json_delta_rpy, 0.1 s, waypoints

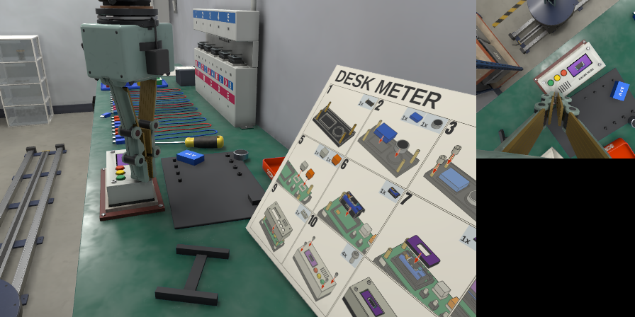R 772 224 80, 0 0 -100, -9 100 0, 7. Base. Camera 1214 -178 346, -48 79 -40, 85 52 1

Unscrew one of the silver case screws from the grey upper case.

{"arm": {"position": {"x": -0.4, "y": 0.0, "z": -0.6}, "rotation": {"roll": 0.0, "pitch": 0.0, "yaw": -0.8}, "grip": 0.10}, "base": {"forward": 0.1, "left": -0.1, "turn_left": 0.0}}
